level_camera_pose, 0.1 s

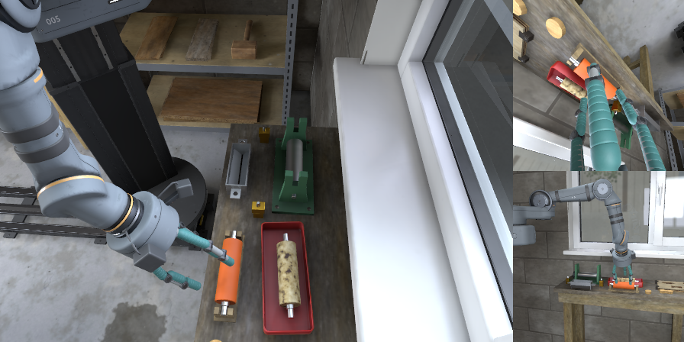R -108 619 222, 50 87 -4, -86 50 10, 78. Camera 702, -2 82 58, 100 2 0
R473655305550587496414550510078

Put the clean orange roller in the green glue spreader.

R475658306550587497414550507078
